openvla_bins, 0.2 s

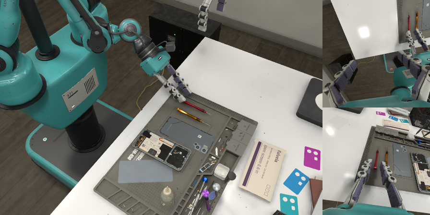R 70 -47 881, 65 72 24, -54 66 -52, 26. L 160 -279 864, 1 62 78, -54 66 -52, 116. Camera 704, -1 -62 -78

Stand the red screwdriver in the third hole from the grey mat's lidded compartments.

128 129 129 128 128 128 57 128 128 128 128 128 128 255
